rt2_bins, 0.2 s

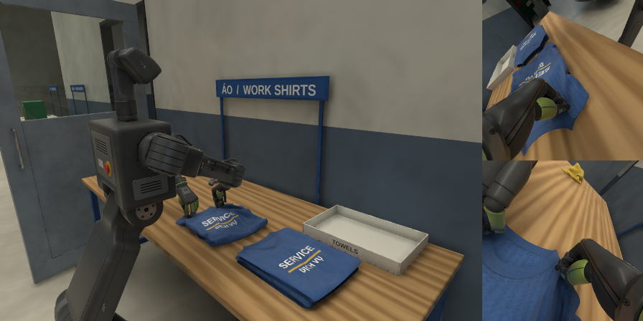R 480 194 15, 1 1 -100, 4 100 1, 0, tips 13 47 121, 22 48 125, 3 47 124, -13 47 122, -28 49 109. L 299 195 18, 1 0 -100, -2 100 0, 0, tips 12 -51 123, 22 -50 125, 2 -51 125, -13 -47 122, -28 -49 109. Base. Camera -290 -934 619, 61 75 -26, 77 -64 -3

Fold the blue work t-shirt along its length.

0 128 128 130 128 128 128 255 127 128 129 128 128 128 128 128 128 128 128 128 128 128 128 127 128 130 128 128 128 255 128 129 129 128 128 128 128 128 128 128 128 128 128 128 128 128 128 128
